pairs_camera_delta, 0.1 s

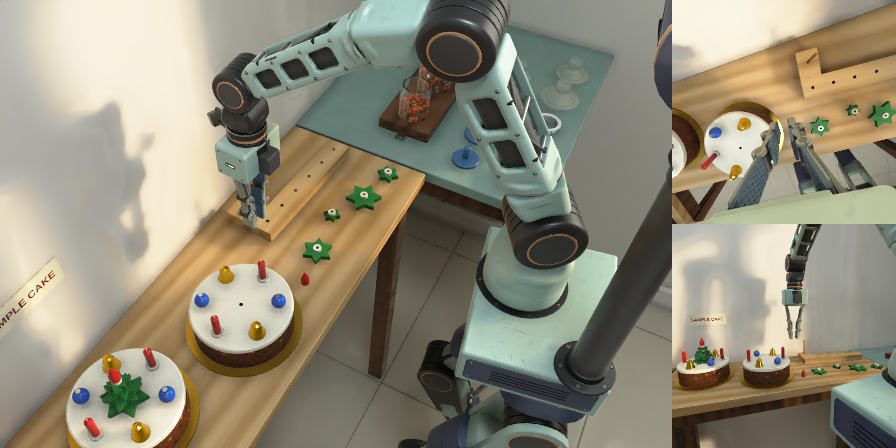R -145 -21 1163, -3 66 75, 52 -64 58, 16. Camera 1018, 1 -66 -75

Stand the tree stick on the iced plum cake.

position x=-16 y=-35 z=+34 rotation rx=+1.0 ry=-0.7 rz=+0.7
